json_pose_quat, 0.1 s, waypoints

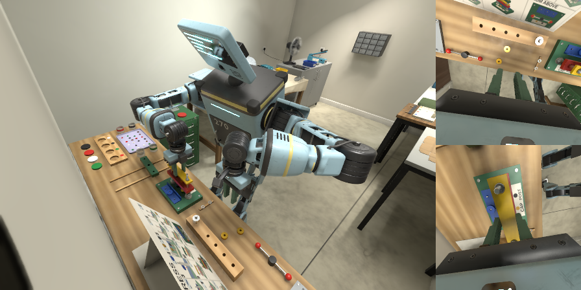R 408 -22 137, 0 0 -100, -99 10 0, 31. L 417 271 220, 0 0 -100, -11 -99 0, 25. Base. Camera 804 539 761, -62 -54 -58, -68 73 5
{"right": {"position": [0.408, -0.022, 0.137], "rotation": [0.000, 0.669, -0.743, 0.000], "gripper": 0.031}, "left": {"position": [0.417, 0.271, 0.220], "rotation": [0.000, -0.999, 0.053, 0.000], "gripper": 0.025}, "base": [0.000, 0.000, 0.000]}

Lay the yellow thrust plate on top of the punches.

{"right": {"position": [0.408, -0.022, 0.120], "gripper": 0.022}}
